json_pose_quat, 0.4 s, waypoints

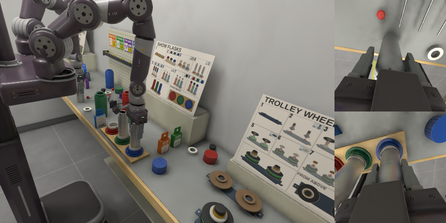R 295 -350 120, -1 0 -100, -6 -100 0, 47. L 287 325 92, 0 0 -100, 1 -100 0, 68. Base. Camera -97 -918 598, 63 62 -46, 74 -67 10
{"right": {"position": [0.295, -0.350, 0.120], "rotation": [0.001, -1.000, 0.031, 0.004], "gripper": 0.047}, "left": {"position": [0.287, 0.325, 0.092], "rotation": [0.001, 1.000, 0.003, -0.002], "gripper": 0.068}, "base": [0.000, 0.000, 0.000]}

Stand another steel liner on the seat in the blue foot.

{"right": {"position": [0.296, -0.351, 0.118], "rotation": [0.002, -1.000, 0.030, 0.004], "gripper": 0.061}, "left": {"position": [0.288, 0.325, 0.093], "rotation": [0.001, 1.000, 0.003, -0.003], "gripper": 0.039}}
